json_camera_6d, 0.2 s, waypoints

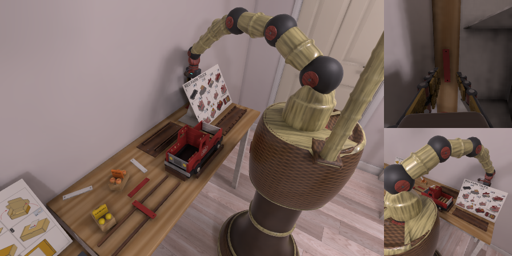R 1 -249 1480, -5 79 62, 85 36 -39, 38. Base. Camera 799, 1 -80 -60
{"arm": {"position": [0.001, -0.249, 1.480], "rotation": [0.529, -0.502, 0.684, 0.847, 0.363, -0.389], "gripper": 0.038}, "base": [0.000, 0.000, 0.000]}

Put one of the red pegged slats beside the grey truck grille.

{"arm": {"position": [-0.002, -0.215, 1.506], "rotation": [0.529, -0.504, 0.682, 0.847, 0.368, -0.385], "gripper": 0.038}, "base": [0.000, -0.001, 0.000]}
